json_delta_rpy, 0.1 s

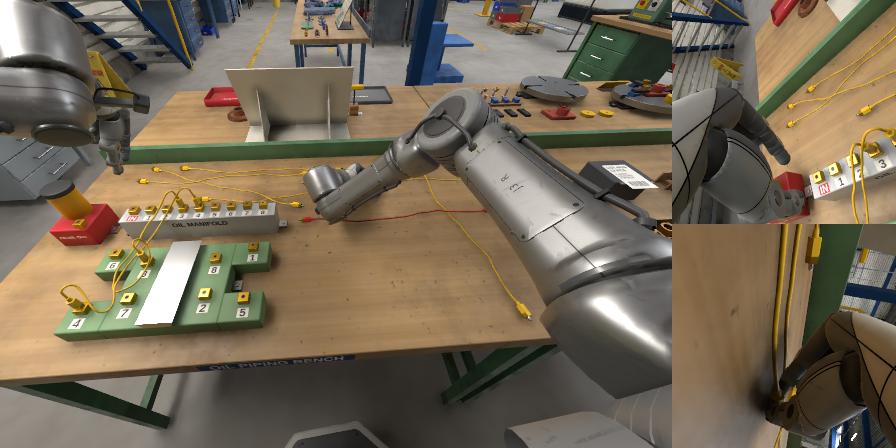R 758 -230 12, -7 -86 -51, 100 -8 1, 1, tips 16 38 134, 17 63 136, 7 47 72, -11 44 63. L 630 330 253, -5 31 -95, -99 -16 0, 16, tips 15 -28 134, 17 -73 135, 7 -47 80, -11 -44 71. Base. Head -9 46. Camera 134 -11 533, 69 -11 -72, -15 -99 0

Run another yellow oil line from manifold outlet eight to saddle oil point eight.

{"right": {"position": {"x": 0.5, "y": -0.1, "z": 3.2}, "grip": 0.00, "middle": {"middle_x": 0.0, "middle_y": 0.1, "middle_z": -1.0}}}
